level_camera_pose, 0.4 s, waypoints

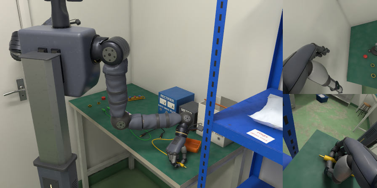R 179 787 987, 19 96 -22, -76 0 -65, 1, tips 18 34 105, 19 57 107, 7 44 70, -10 40 62, -21 39 56. L -425 382 1674, 0 100 0, -29 0 -96, 96, tips 15 12 123, 21 -106 124, 4 -106 125, -13 -107 122, -28 -104 102. Base. Camera 785, 0 39 92, 100 0 0
R545697497519596478424500435001t500500500i500500500m500500500r500500500l500500500 L394595668500600500471500404096t500500500i500500500m500500500r500500500l500500500 B500500500

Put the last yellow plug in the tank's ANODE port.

R545682497519596477423500436000t500505498i500495497m500500496r500501496l500501497
